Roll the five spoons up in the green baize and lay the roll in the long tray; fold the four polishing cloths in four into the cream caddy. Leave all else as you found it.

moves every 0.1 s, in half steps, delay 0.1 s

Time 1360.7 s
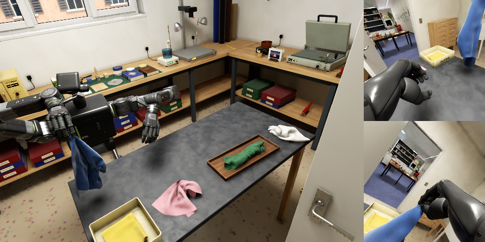C533 R392607411535574443539433437000t512545622i523552625m503555626r487547622l473549609e289601433 L441661468460583461465526590026t515474624i521433625m504433626r488432622l472430609e471654582

R500462496493502495500 L498496506496502509500
R499474497
hold
R496494499
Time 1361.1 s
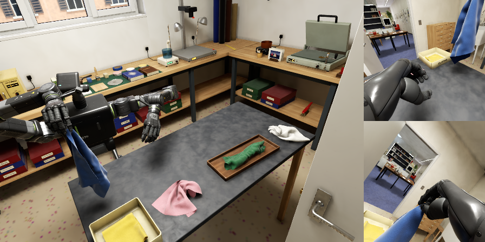C533 R392600409536572440537430439000t512545622i523552625m503555626r487547622l473549609e290600434 L441660469455580460465526590026t515474624i521433625m504433626r488432622l472430609e470654583

hold
hold
hold
hold
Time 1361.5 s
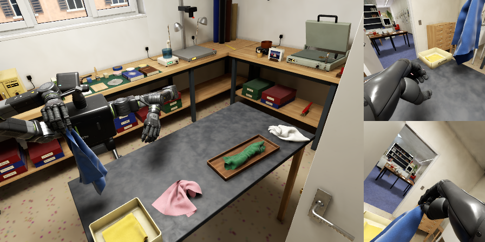C533 R392600409536571440537430439000t512545622i523552625m503555626r487547622l473549609e290600434 L441660469455580460465526590026t515474624i521433625m504433626r488432622l472430609e470654583

R494498500 L496496499
L494496498
L496498499499500502500
L496498500
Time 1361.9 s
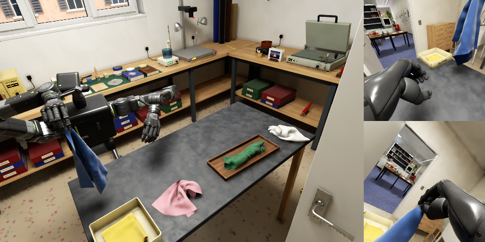C533 R392600409536571440537430439000t512545622i523552625m503555626r487547622l473549609e289600434 L441660469455580460465526590026t515474624i521433625m504433626r488432622l472430609e471654583

hold
hold
hold
B500501500
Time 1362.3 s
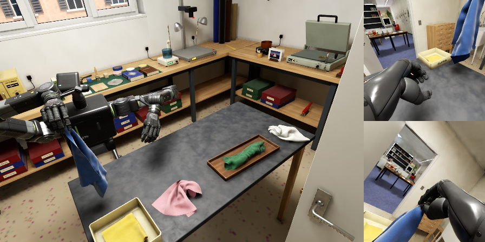C533 R392600409536571440537430439000t512545622i523552625m503555626r487547622l473549609e289600434 L441660469454579460465525590026t515474624i521433625m504433626r488432622l472430609e470654583

B499507501
B498516502
B497526504
B496535505
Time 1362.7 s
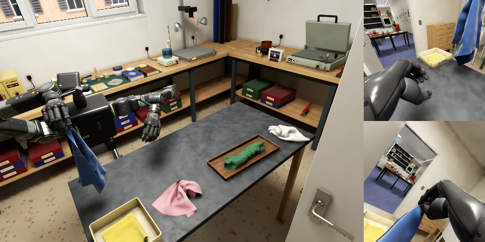C533 R395600411537571440537430439000t512545622i523552625m503555626r487547622l473549609e295600437 L443660471455580460464525590026t515474624i521433625m504433626r488432622l472430609e475654588

B495543506
B494549507
B494554508
B493558509
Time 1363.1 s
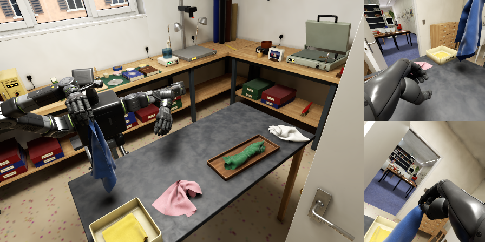C533 R411600423538571441539430440000t512545622i523552625m503555626r487547622l473549609e308600446 L458660484455579459463525589026t515474624i521433625m504433626r488432622l472430609e486654599

B493561509
B493562509
L499498502 B493562509
B493561509
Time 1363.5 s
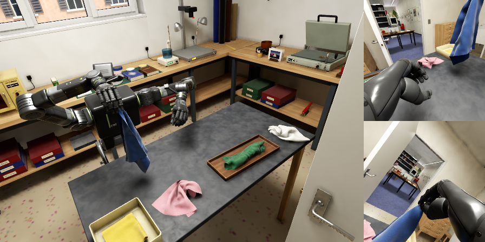C533 R438600444539571442540430441000t512545622i523552625m503555626r487547622l473549609e337600465 L483660506456579457460525588026t515474624i521433625m504433626r488432622l472430609e510654624

B493557509
B494551508
B494546506
B495539505
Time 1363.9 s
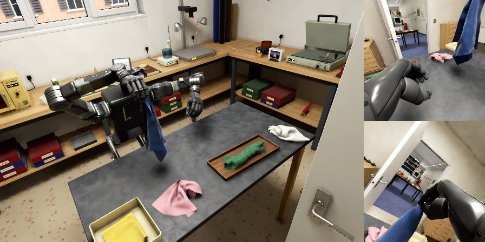C533 R457600460540571443542430442000t512545622i523552625m503555626r487547622l473549609e352600476 L502660523457579456458525587026t515474624i521433625m504433626r488432622l472430609e522654639

B497530505
B498521504
B499512502
hold
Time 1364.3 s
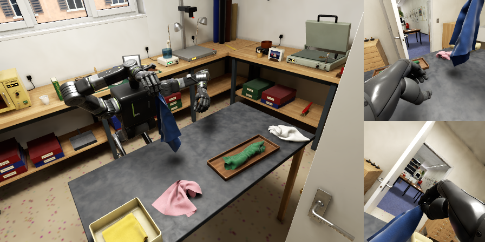C533 R469600470541571443543430443000t512545622i523552625m503555626r487547622l473549609e364600485 L512660534458579456457526586026t515474624i521433625m504433626r488432622l472430609e532654649

hold
hold
hold
hold
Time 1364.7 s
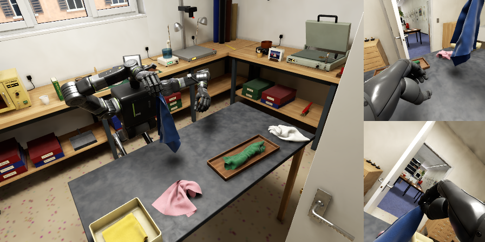C533 R469600470542571444542430443000t512545622i523552625m503555626r487547622l473549609e365600485 L512660534458579456457525587026t515474624i521433625m504433626r488432622l472430609e533654650

R499498502 L499498502
hold
hold
hold
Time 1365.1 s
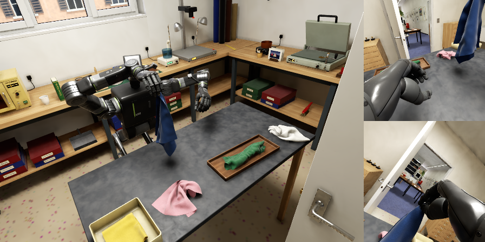C533 R470600470541571444543430443000t512545622i523552625m503555626r487547622l473549609e365600485 L513660534458579456457525586026t515474624i521433625m504433626r488432622l472430609e532654650

hold
hold
hold
hold
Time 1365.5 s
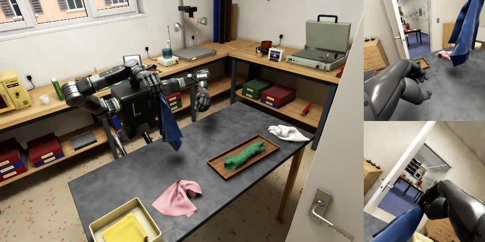C533 R470600470541571444543430443000t512545622i523552625m503555626r487547622l473549609e365600485 L513660534458579456457525587026t515474624i521433625m504433626r488432622l472430609e532654650

hold
hold
hold
hold
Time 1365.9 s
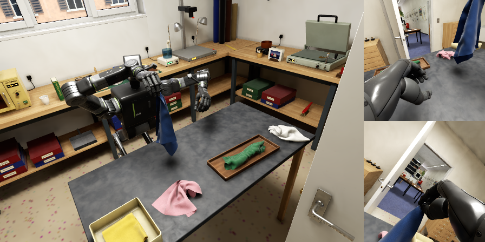C533 R469600470541571444543430443000t512545622i523552625m503555626r487547622l473549609e365600485 L513660534458579456457525587026t515474624i521433625m504433626r488432622l472430609e532654650

hold
hold
hold
hold
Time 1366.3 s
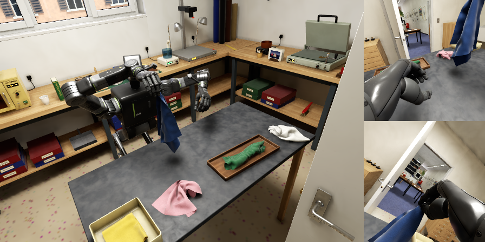C533 R469600470541571444543430443000t512545622i523552625m503555626r487547622l473549609e365600485 L513660534458579456457525587026t515474624i521433625m504433626r488432621l472430609e532654650

hold
hold
hold
hold
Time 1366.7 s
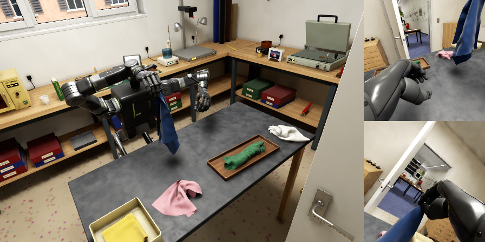C533 R469600470541571444543430443000t512545622i523552625m503555626r487547622l473549609e365600485 L513660534458579456457525587026t515474624i521433625m504433626r488432622l472430609e532654650

hold
hold
hold
hold
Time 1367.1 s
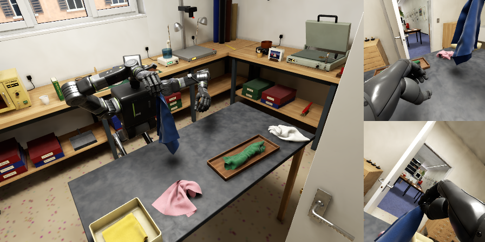C533 R469600470541571444543430443000t512545622i523552625m503555626r487547622l473549609e365600485 L513660534458579456457525587026t515474624i521433625m504433626r488432622l472430609e532654650

hold
hold
hold
hold
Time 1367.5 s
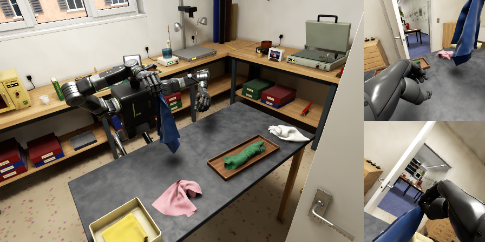C533 R469600470541571444543430443000t512545622i523552625m503555626r487547622l473549609e365600485 L513660534458579456457525587026t515474624i521433625m504433626r488432622l472430609e532654650

hold
hold
hold
hold
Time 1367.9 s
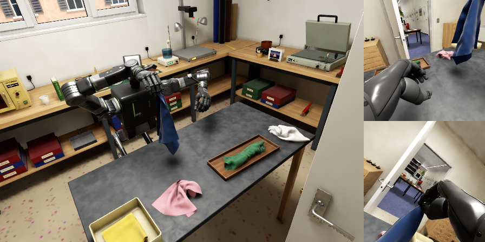C533 R469600470541571444543430443000t512545622i523552625m503555626r487547622l473549609e365600485 L513660534458579456457525587026t515474624i521433625m504433626r488432622l472430609e532654650

hold
hold
hold
hold
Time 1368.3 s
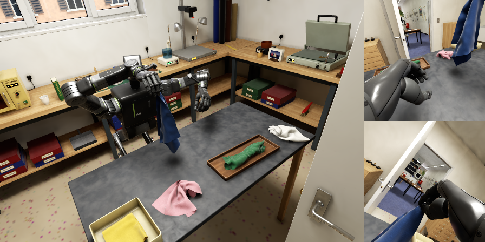C533 R469600470541571444543430443000t512545622i523552625m503555626r487547622l473549609e365600485 L513660534458579456457525587026t515474624i521433625m504433626r488432622l472430609e532654650

hold
hold
hold
hold
